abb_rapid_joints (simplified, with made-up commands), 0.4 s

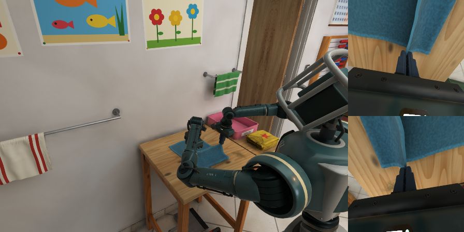R joints 91 27 -99 82 86 -79 -33, 549 -126 92, 12 -2 -99, 99 -2 12, 2. L joints 63 17 -54 78 52 -103 -46, 561 103 91, 13 -1 -99, -99 3 -13, 3. Torso joints 413. Base. Camera -149 697 762, 75 -50 -43, -55 -84 1
T_ROB_R: MoveAbsJ [91.1,26.9,-98.8,81.6,85.9,-79.0,-33.1], v10, fine, tool0;
T_ROB_R: g_MoveTo 2.1;
T_ROB_L: MoveAbsJ [63.1,16.8,-53.6,77.6,51.9,-103.0,-46.3], v10, fine, tool0;
T_ROB_L: g_MoveTo 2.7;
Set_torso [412.8];
Set_base [0.0,0.0,0.0];

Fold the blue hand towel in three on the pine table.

T_ROB_R: MoveAbsJ [86.5,18.7,-97.7,61.3,90.0,-80.8,-45.8], v300, fine, tool0;
T_ROB_R: g_MoveTo 0.0;
T_ROB_L: MoveAbsJ [66.9,9.1,-55.0,55.2,52.5,-98.3,-56.2], v300, fine, tool0;
T_ROB_L: g_MoveTo 0.0;
Set_base [0.0,0.1,0.0];
